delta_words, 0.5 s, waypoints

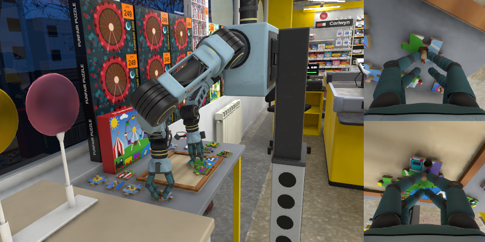R 52 478 1162, 14 99 -3, 22 0 98, 7, tips 19 -12 130, 19 11 131, -19 6 130, -19 -5 130. L -98 490 875, -1 99 -14, 100 0 -9, 10, tips 19 11 131, 19 -15 131, -19 -15 131, -19 16 131. Base. Camera 518, -1 25 97, 100 5 0

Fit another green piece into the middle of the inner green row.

R left 1 down 5 tipaway 0 close 7t500507497i500489495m500489495r500511495 L right 0 tipaway 0 close 1t500499499i500500499m500507501r500494500 B500500500
